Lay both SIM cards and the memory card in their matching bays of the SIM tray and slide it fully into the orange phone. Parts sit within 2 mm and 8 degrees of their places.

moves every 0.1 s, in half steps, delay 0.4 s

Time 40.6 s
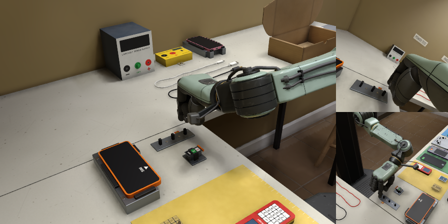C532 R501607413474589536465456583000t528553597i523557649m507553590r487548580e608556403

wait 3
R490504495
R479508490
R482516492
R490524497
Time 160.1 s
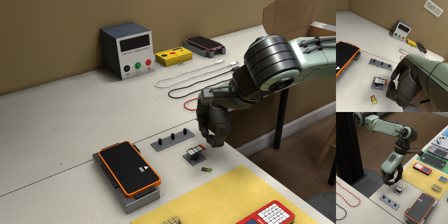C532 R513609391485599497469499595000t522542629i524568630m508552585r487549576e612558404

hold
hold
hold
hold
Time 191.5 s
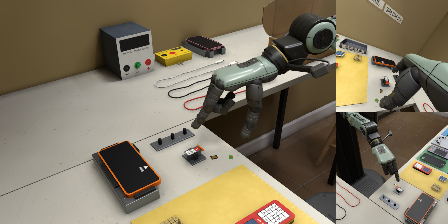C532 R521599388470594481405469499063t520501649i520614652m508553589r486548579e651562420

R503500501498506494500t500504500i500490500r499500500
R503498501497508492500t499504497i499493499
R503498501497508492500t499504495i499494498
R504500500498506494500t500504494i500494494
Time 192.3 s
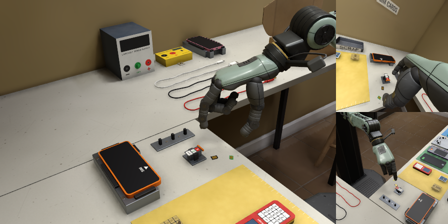C532 R522599388477595480403479511044t519513645i519600648m508553590r486548580e649562420

R504500499495506493500t500504491i501497492r500500501
R504500500496506495500t501503491i502496492
R503500503498508494500t502504492i502496492m500501500
R503500501498508494500t501505494i501496494
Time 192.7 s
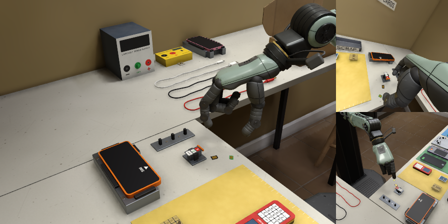C532 R524599388480596479403483517040t520515644i519596643m508552589r487548579e648562420

R503500501496506495500t501504497i501496497
R503500501495506493500t500503499i500496499
R503500501495508493500t501503500i501495500
R504500500496508495500t500502500i500495500
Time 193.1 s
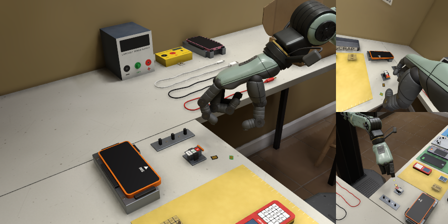C532 R524599388483596477403488522030t522522631i522590632m508552590r486548580e647562419

R504500500496506495500t500503500i501495500
R504500500496506495500t500504500i501495500
R503502501496508495500t500505500i501495500
R503504501498506494500i500496500
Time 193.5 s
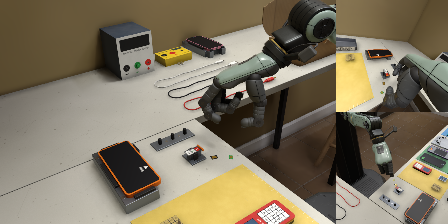C532 R525599388486596475404494528024t522526629i523585630m508553590r486548580e646562419

R504506500498506494500t500503499i500496500
R504514500496504495500t500503499i500497500
R502526499497502497500t500503500i500496500
R500536500t500503500
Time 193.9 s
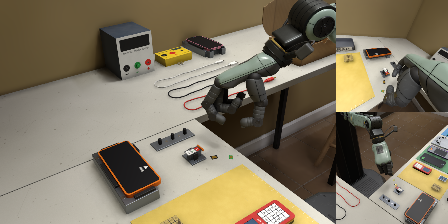C532 R526600389488595472406498533016t522531629i524579631m508553590r486548580e645562419

R500540500t500504500
R500538500t500504500
R500534500t500504500i500499500
R501520502t500499500
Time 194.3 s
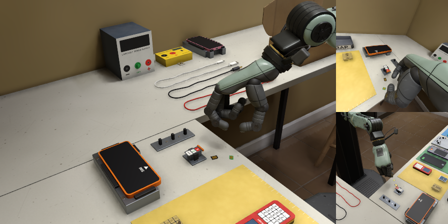C532 R527603388490595471407501536011t522534629i524575631m508553590r486548580e645562419

R501506502500502500500i500499500m500500499r500500498
Rt500501500m500499500r500500499
Rt500501500
Rm500500501r500500501
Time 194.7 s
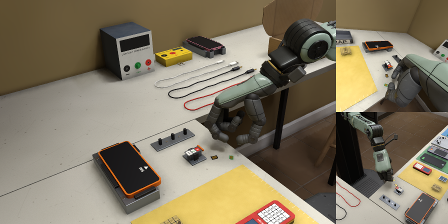C532 R527611388490595471407501536006t522539629i524573631m508553590r486548580e646562419

Rt500502500
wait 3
R497506491
R493514481
R494520485
R498524494
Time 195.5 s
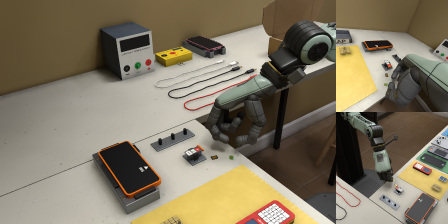C532 R527612389490595471407501536004t523540629i524573631m508552590r486548580e646562419

R499522498
R500518500
R500514500
R500510500
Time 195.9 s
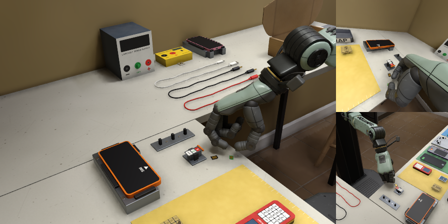C532 R526615386490595471407501536003t523540629i524573631m508552590r486548580e644562419

R500506500
hold
hold
Rt499502500i500496500
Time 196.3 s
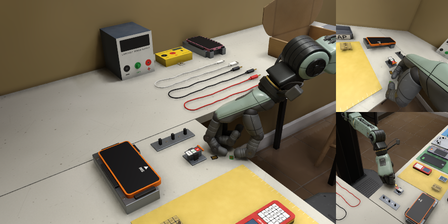C532 R526619386490595471407502536003t523540629i524573631m508552590r486548580e644562419

Rt500504500i501495500
Ri501495500
Rt500503500i501495500
Rt499503500i500495500
Rt500499500i500499500
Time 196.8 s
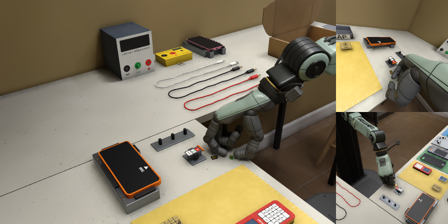C532 R526619386490595471407501536002t523541628i524572631m508552590r486548580e644562419

Rt500500499i500498498m500500497r500500498
Rm500499496r500500496
Rt500502500i500497499
Rm500500496r500500497
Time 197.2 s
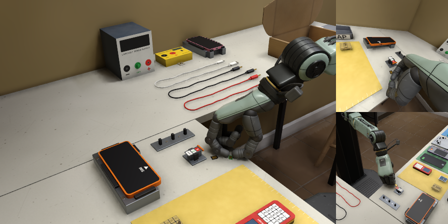C532 R526619386490595471407501536000t523544629i525567631m508552590r486548580e644562419

Rr500501497
hold
hold
R502494499m500500499
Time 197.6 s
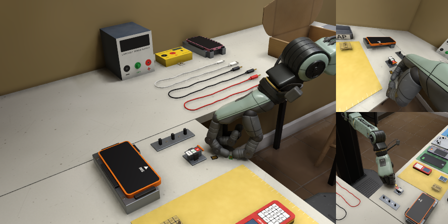C532 R526620386490595471407501536000t522543628i525566630m508552586r486548576e644562419

R502484499i500498499
R500470500t500502499m500500501r500500501
R499462503502500499500r500500502
R488468509512492498500i500499499m500500502
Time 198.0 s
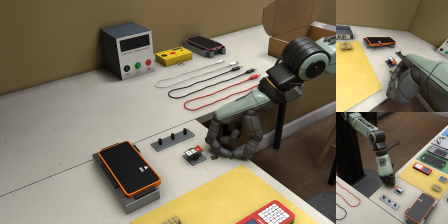C532 R526619386490595471407501536000t522544629i525566631m508552584r486549573e644562419

R478480515520484497500
R473488519526480497500t500501499r500499501
R471496519528478496500m500500501
R471498519528478496500
